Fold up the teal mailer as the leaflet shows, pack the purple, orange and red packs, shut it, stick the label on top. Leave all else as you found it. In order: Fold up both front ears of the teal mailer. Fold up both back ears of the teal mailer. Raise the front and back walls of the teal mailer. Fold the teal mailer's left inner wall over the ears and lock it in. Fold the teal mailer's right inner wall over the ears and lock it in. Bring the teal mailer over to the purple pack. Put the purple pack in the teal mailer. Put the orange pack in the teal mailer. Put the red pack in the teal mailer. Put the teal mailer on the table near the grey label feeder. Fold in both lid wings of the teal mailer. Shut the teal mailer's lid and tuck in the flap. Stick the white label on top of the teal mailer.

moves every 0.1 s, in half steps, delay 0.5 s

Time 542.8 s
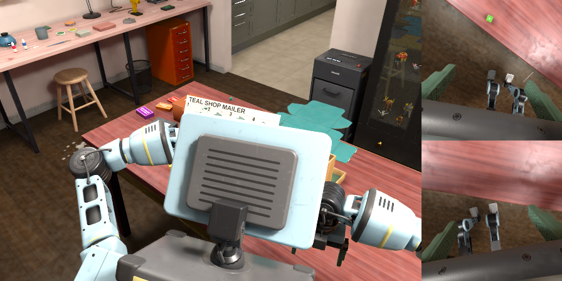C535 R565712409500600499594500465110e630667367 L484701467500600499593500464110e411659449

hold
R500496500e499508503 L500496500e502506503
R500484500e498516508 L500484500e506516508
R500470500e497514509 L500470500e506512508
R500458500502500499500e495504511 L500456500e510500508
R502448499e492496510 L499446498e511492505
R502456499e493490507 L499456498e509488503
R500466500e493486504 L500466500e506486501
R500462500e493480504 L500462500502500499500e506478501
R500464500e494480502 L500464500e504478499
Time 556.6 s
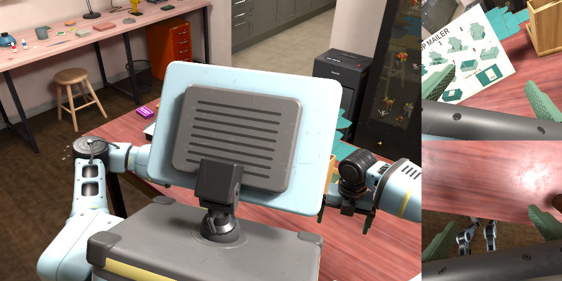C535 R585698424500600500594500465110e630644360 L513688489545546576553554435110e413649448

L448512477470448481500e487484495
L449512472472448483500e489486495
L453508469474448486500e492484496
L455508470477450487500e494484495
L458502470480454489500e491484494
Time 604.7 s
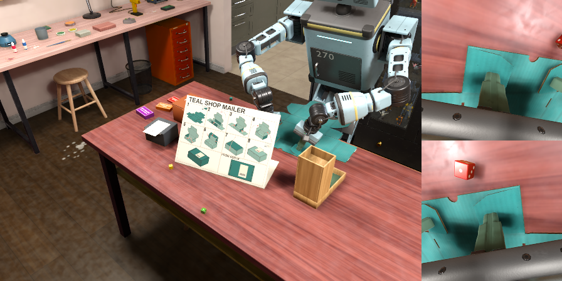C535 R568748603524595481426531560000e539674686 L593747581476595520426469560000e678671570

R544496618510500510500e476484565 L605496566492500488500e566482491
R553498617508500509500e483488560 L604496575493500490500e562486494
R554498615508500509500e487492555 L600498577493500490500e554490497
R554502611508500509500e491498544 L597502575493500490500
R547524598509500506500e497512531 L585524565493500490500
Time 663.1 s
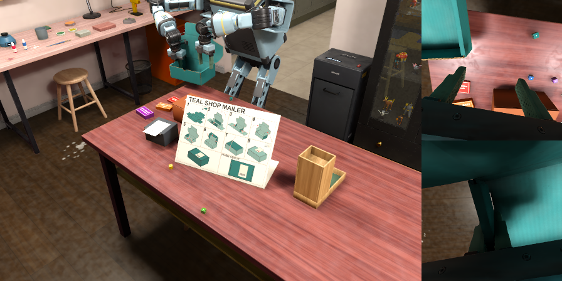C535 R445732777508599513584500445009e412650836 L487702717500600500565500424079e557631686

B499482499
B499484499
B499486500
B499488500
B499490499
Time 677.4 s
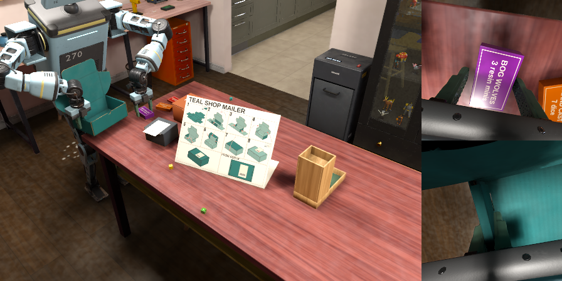C535 R333738627487599508557500582009e272653599 L403749672500600500576500565070e431657734

hold
L500500500500500500497
hold
L500500500500500500497
hold
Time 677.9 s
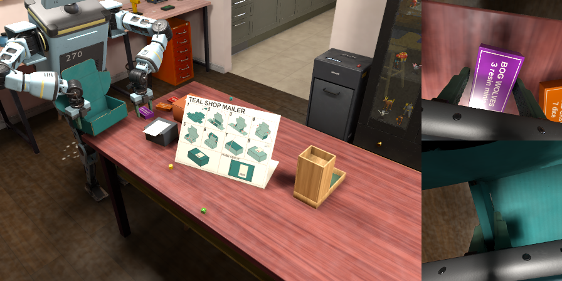C535 R333738627487599508557500582009e272653599 L403749672500600500576500565064e431658734

L500500500500500500497
hold
hold
hold
L499468498
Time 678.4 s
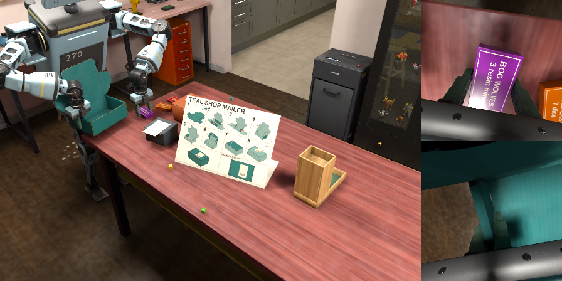C535 R333738627487599508557500582009e272653599 L403749672500600500576500565058e431658734

L496434498
L486410493e502444503
L471402489e496440493
L452400479500494500500e488442482
L435412476500488500500e479452469
L418432469500480500500e467462452
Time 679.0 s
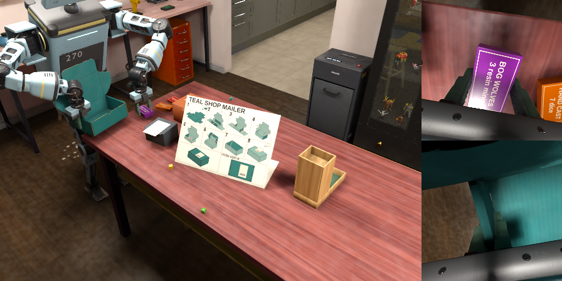C535 R333738627487599508557500582009e272653599 L403745672500600500576500565056e431656734

L403454464501476502500e458478439
L397474459501478502500e446488428
L395488455500480500500e436492423
L395502453500486500500
L400510456500490500500
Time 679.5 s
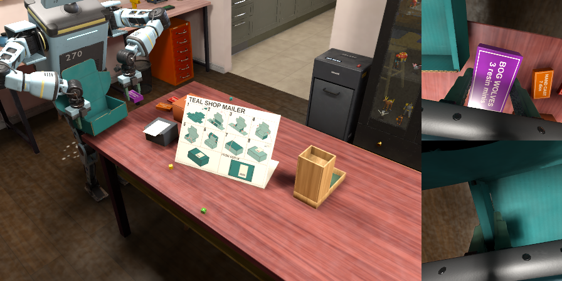C535 R333738627487599508557500582009e273653599 L391720668500600500571500570056e429641731

L439508474
L480502492
hold
L503500501
hold
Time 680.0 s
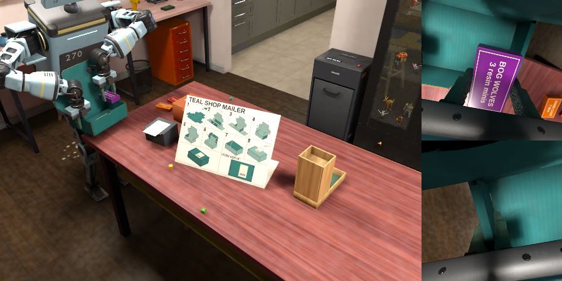C535 R333738627487599508557500582009e273653599 L363716656500600501558499582056e414638712

hold
L496540505
L491580508e493540490
L488594508498500501500e489548488
L489586505e488548489
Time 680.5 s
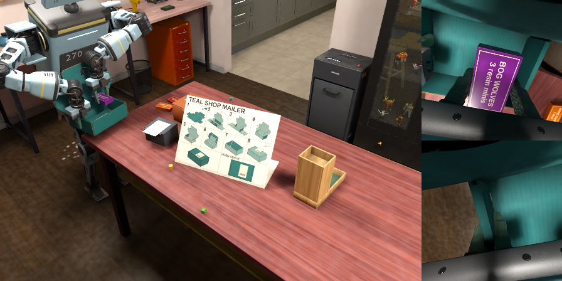C535 R333738627487599508557500582009e273653599 L358716654500600500557500582056e408640707

L492570506e490542492
L497548502e495530496
L501524502e495514496
L500506500500500500514
hold
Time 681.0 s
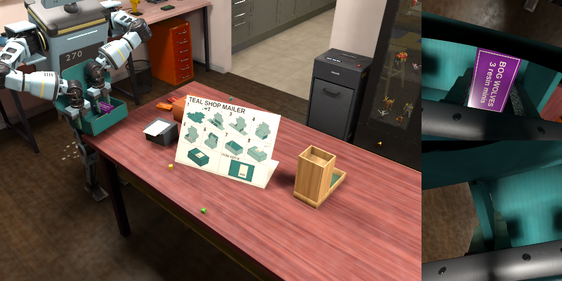C535 R333738627487599508557500582009e273653599 L356733655500600500557500582056e407647705

hold
hold
hold
hold
L503448501
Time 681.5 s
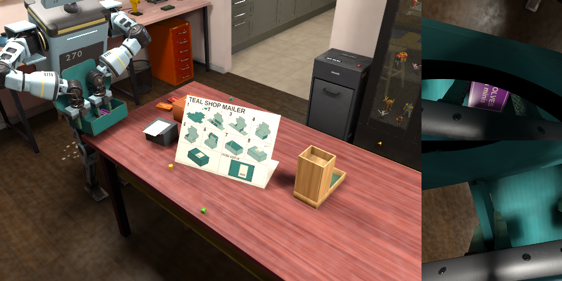C535 R333738627487599508557501582009e273653599 L355741656500600500557500582066e405654704

L503396501
L513376505e521424520
L529390514e527430530
L565428528500498500500e548454550
L599472542502496499500e567478570
L615494548503496501500e572494581
L616500550501496502500e565496584
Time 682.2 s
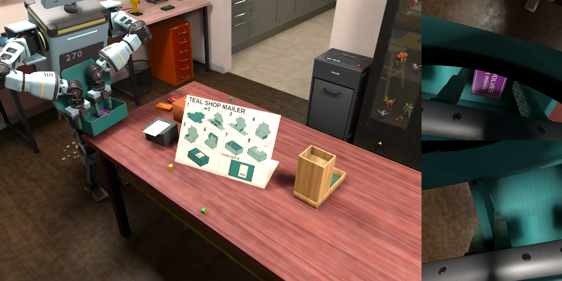C535 R333738627487599508557501582009e273653599 L355730656500600500557501582070e407648706

L613512549500496500500
L615520545499496498500
L614538543502494499500
L612542540502492499500e532520568
L609548540502492499500e524522556
